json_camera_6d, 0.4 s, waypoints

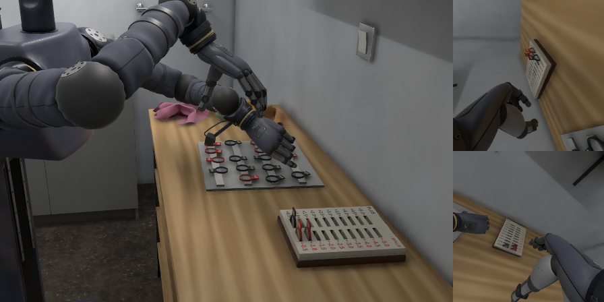R 9 -88 1004, -3 92 39, 99 6 -8, 96, tips 15 -12 123, 21 106 124, 4 106 125, -13 107 122, -28 104 102. L 158 24 1259, 72 52 45, -29 -37 88, 17, tips 15 -25 124, 15 -69 126, 7 -43 74, -10 -41 66, -21 -39 60. Base. Camera 627, 3 -92 -39
{"right": {"position": [0.009, -0.088, 1.004], "rotation": [0.102, -0.387, 0.916, 0.994, 0.065, -0.084], "gripper": 0.096, "thumb": [0.015, -0.012, 0.123], "index": [0.021, 0.106, 0.124], "middle": [0.004, 0.106, 0.125], "ring": [-0.013, 0.107, 0.122], "little": [-0.028, 0.104, 0.102]}, "left": {"position": [0.158, 0.024, 1.259], "rotation": [-0.629, 0.770, 0.112, -0.292, -0.366, 0.883], "gripper": 0.017, "thumb": [0.015, -0.025, 0.124], "index": [0.015, -0.069, 0.126], "middle": [0.007, -0.043, 0.074], "ring": [-0.010, -0.041, 0.066], "little": [-0.021, -0.039, 0.060]}, "base": [0.000, 0.000, 0.000]}

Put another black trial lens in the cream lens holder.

{"right": {"position": [0.008, -0.088, 1.002], "rotation": [0.103, -0.388, 0.916, 0.994, 0.064, -0.085], "gripper": 0.096, "thumb": [0.015, -0.012, 0.123], "index": [0.021, 0.106, 0.124], "middle": [0.004, 0.106, 0.125], "ring": [-0.013, 0.107, 0.122], "little": [-0.028, 0.104, 0.102]}, "left": {"position": [0.157, 0.025, 1.256], "rotation": [-0.628, 0.770, 0.113, -0.291, -0.367, 0.883], "gripper": 0.017, "thumb": [0.014, -0.025, 0.124], "index": [0.015, -0.068, 0.126], "middle": [0.007, -0.043, 0.074], "ring": [-0.010, -0.041, 0.066], "little": [-0.022, -0.039, 0.059]}, "base": [0.000, 0.000, 0.070]}
